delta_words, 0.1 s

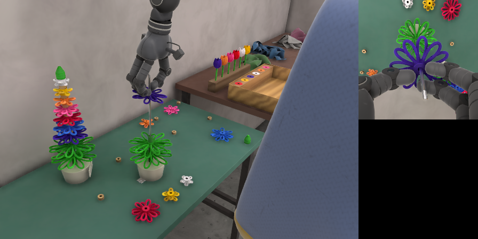R -79 376 837, -18 98 5, -60 -6 -80, 7, tips 0 -16 158, 15 20 161, -15 9 159. Camera 674, 1 49 87, 100 -3 0

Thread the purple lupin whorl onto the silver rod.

R right 2 down 32 tipaway 2 tipleft 7 close 7t500505498i500492497m500498499
